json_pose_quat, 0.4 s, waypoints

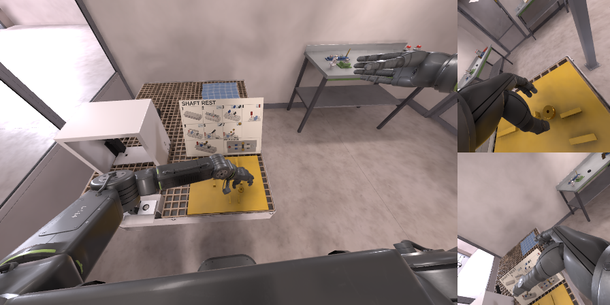R 457 -347 1454, 48 85 -21, 82 -52 -24, 81, tips 13 -10 103, 18 89 104, 3 90 105, -11 90 102, -24 88 86. L 427 -100 972, -1 0 -100, -19 98 1, 56, tips 12 -5 105, 20 -73 106, 5 -74 105, -8 -34 55, -18 -33 50. Base. Camera 129 -12 1599, 61 -6 -79, -10 -99 0
{"right": {"position": [0.457, -0.347, 1.454], "rotation": [0.380, -0.715, -0.306, -0.501], "gripper": 0.081, "thumb": [0.013, -0.010, 0.103], "index": [0.018, 0.089, 0.104], "middle": [0.003, 0.090, 0.105], "ring": [-0.011, 0.090, 0.102], "little": [-0.024, 0.088, 0.086]}, "left": {"position": [0.427, -0.100, 0.972], "rotation": [0.003, 0.098, -0.995, -0.003], "gripper": 0.056, "thumb": [0.012, -0.005, 0.105], "index": [0.020, -0.073, 0.106], "middle": [0.005, -0.074, 0.105], "ring": [-0.008, -0.034, 0.055], "little": [-0.018, -0.033, 0.050]}, "base": [0.000, 0.000, 0.000]}

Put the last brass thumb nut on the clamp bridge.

{"right": {"position": [0.457, -0.346, 1.454]}, "left": {"position": [0.428, -0.100, 0.969], "rotation": [0.001, 0.099, -0.995, 0.000], "gripper": 0.055, "middle": [0.004, -0.073, 0.105], "little": [-0.017, -0.033, 0.050]}}
